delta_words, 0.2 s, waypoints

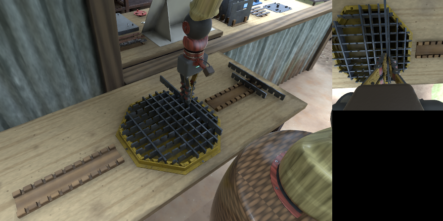R 99 535 633, 0 100 3, 81 -2 58, 5. Base. Camera 662, 2 69 72, 100 -3 0

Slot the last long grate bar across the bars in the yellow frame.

R left 45 down 1 near 32 tipaway 0 close 5 B500500500
